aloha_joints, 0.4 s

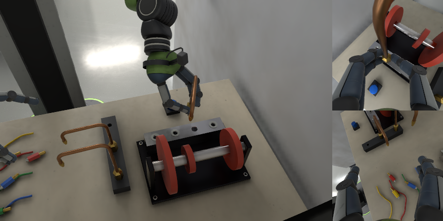R joints -1 10 76 57 -108 24, 522 -38 141, 26 63 -73, 87 -48 -11, 126, tips 0 -75 146, 12 74 147, -12 74 147. L joints 17 -2 90 42 -50 63, 598 341 128, 61 35 -72, 42 -90 -8, 11, tips 0 14 144, 12 -12 146, -12 -16 146. Torso joints 829. Base. Camera 1001 100 658, -59 26 -76, 40 92 1
[0.293, -0.032, 1.564, 0.729, -0.880, 1.108, 0.08, 0.000, 0.014, 0.144, 0.012, -0.012, 0.146, -0.012, -0.016, 0.146, -0.017, 0.180, 1.322, 0.999, -1.886, 0.415, 1.00, 0.000, -0.075, 0.146, 0.012, 0.074, 0.147, -0.012, 0.074, 0.147, 0.829, 0.000, 0.000, 0.000]

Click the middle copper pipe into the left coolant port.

[0.247, 0.093, 1.368, 0.369, -0.581, 1.616, 0.00, 0.000, -0.001, 0.138, 0.012, -0.003, 0.142, -0.012, 0.000, 0.139, -0.017, 0.178, 1.325, 1.000, -1.886, 0.415, 1.00, 0.000, -0.075, 0.146, 0.012, 0.074, 0.147, -0.012, 0.074, 0.147, 0.829, 0.000, 0.000, 0.000]
